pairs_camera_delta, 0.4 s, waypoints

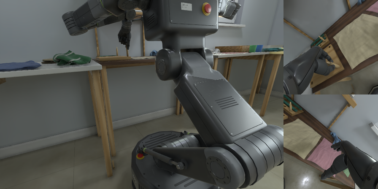R 242 -490 1009, 3 95 32, -42 -28 86, 96, tips 15 -12 123, 21 106 124, 4 106 125, -13 107 122, -28 104 102. L -101 -327 934, 3 95 32, 41 28 -87, 0, tips 16 -37 124, 16 -58 125, 6 -45 63, -10 -43 57, -21 -42 52. Base. Camera 848, -3 -95 -32

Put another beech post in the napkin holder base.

R: position x=+0 y=+0 z=+0 rotation rx=+0.0 ry=+0.0 rz=-0.1 | L: position x=+1 y=+10 z=+2 rotation rx=-0.3 ry=+0.0 rz=+0.0 grip=+1 thumb thumb_x=+3 thumb_y=-31 thumb_z=-15 index index_x=+5 index_y=+31 index_z=-16 middle middle_x=+0 middle_y=+0 middle_z=+0 ring ring_x=+0 ring_y=+0 ring_z=-1 little little_x=+0 little_y=+0 little_z=-1 | base forward=+0 left=+0 turn_left=+0.0
